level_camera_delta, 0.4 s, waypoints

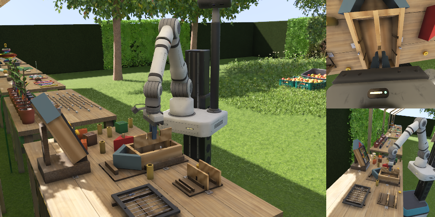R -57 471 1328, -3 99 12, -51 -12 85, 7. Base. Camera 594, -1 25 97, 100 2 0

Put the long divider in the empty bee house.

R500506498502497502494 B500500500
